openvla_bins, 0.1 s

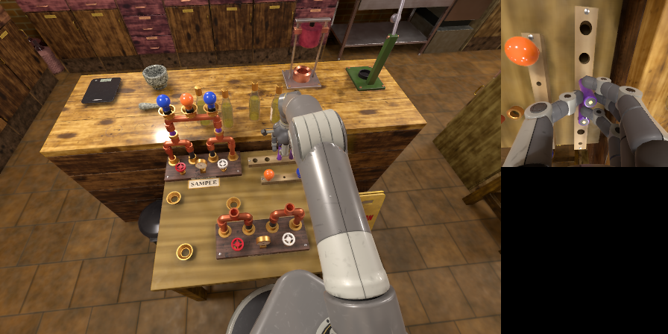R 143 -83 1056, -1 51 86, -10 -86 50, 17, tips 0 -13 173, 30 4 172, 0 27 179, -30 4 172. Base. Head 32 55. Camera 922, 0 -57 -82

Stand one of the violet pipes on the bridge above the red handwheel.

126 123 116 128 128 128 3 128 126 129 128 128 129 128 128 128 128 128 129 128 128 128 128 128
